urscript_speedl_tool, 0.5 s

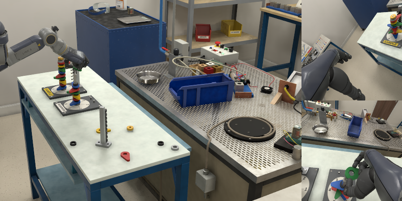R -335 684 1858, -7 92 40, 98 0 18, 20, tips 17 23 107, 17 69 108, 6 45 62, -11 43 56, -22 42 51. L -728 544 1794, 0 100 0, 5 0 -100, 96, tips 15 12 123, 21 -106 124, 4 -106 125, -13 -107 122, -28 -104 102. Base. Camera 886, 1 41 91, 100 -2 0

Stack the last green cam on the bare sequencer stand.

speedl(in_tool([0.019, -0.019, 0.013, -0.10, 0.00, 0.20]), a=5) # right
rq_move(242) # right
set_thumb([-0.002, -0.008, 0.002]) # right
set_index([-0.001, 0.008, 0.004]) # right
set_middle([0.000, -0.002, 0.004]) # right
set_ring([0.000, 0.000, 0.003]) # right
set_little([0.000, 0.000, 0.000]) # right
speedl(in_tool([0.000, 0.000, 0.000, 0.00, 0.00, 0.00]), a=5) # left
rq_move(0) # left
set_thumb([0.000, 0.000, 0.000]) # left
set_index([0.000, 0.000, 0.000]) # left
set_middle([0.000, 0.000, 0.000]) # left
set_ring([0.000, 0.000, 0.000]) # left
set_little([0.000, 0.000, 0.000]) # left
set_base([0.000, 0.000, 0.000])
